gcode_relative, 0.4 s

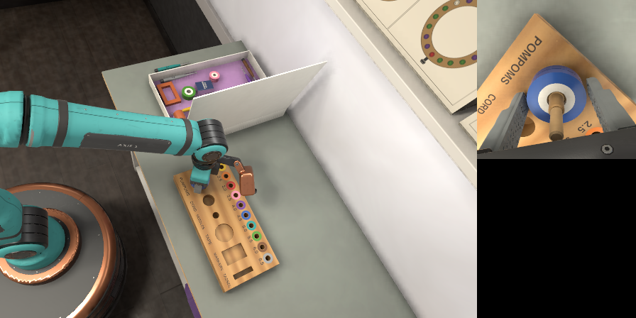R 541 -238 833, 0 0 -100, 76 65 0, 65. Camera 230 -516 1743, 43 25 -87, 74 -64 18

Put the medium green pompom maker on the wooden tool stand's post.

G91 G1 X-19.7 Y33.4 Z25.0 A-4.2 B-6.4 C0.2 S64.7
